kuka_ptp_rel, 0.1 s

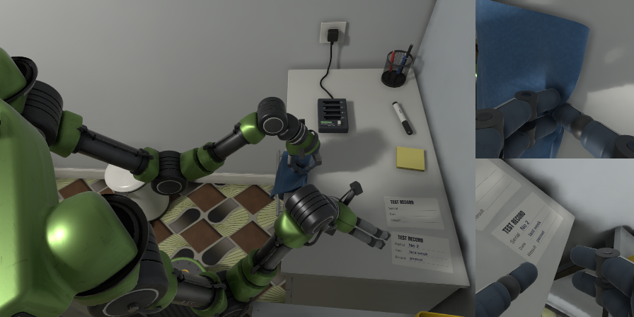R joints 16 12 134 10 -112 73, 542 -397 688, 52 -63 -58, -27 -77 58, 27, tips 0 -23 145, 12 21 146, -12 21 147. L joints -31 32 93 12 -81 166, 598 -118 598, 5 -6 -100, 67 -74 8, 0, tips 0 8 145, 12 -5 147, -12 -5 147. Torso joints 534. Camera 147 -516 1480, 30 51 -81, 77 -62 -11

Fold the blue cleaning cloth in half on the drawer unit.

R: GRIP(26.8)
L: PTP_REL {A1 -0.29, A2 1.90, A3 -3.34, A4 -0.47, A5 0.23, A6 -0.04}
